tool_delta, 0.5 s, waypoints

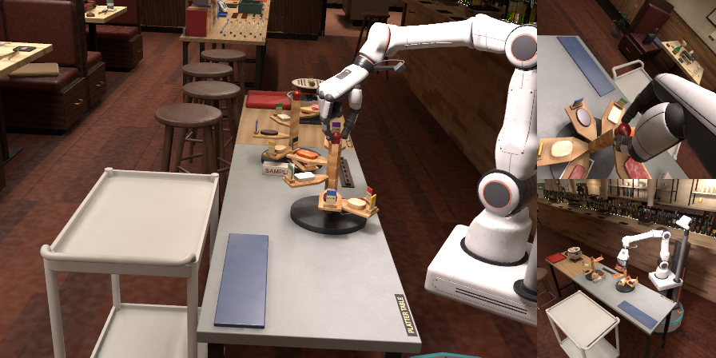R 219 521 1593, 0 100 0, -92 0 -39, 14, tips 21 41 176, 22 89 178, 10 64 89, -14 60 80, -31 59 72. Base. Camera 789, 2 39 92, 100 -5 0

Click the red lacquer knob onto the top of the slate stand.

R500500500500500500512t501493500i499509500m499499514r500497507l501497509 B500500500
